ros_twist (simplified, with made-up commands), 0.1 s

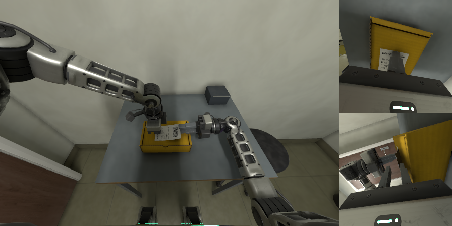R 398 -53 897, -2 99 -12, -3 -12 -99, 24. L 397 54 880, 4 -1 -100, 100 1 4, 0. Base. Head 0 48. Camera 118 0 1310, 67 0 -74, 0 -100 0

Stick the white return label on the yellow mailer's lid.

right_twist: {linear: {x: -0.001, y: -0.094, z: -0.007}, angular: {x: -0.09, y: 0.18, z: 0.01}}
right_gripper: {position: 0.024}
left_twist: {linear: {x: 0.000, y: 0.000, z: 0.000}, angular: {x: 0.00, y: 0.00, z: 0.00}}
left_gripper: {position: 0.000}
cmd_vel: {linear: {x: 0.000, y: 0.000}, angular: {z: 0.00}}
head: {pan: 0.00, tilt: 0.00}
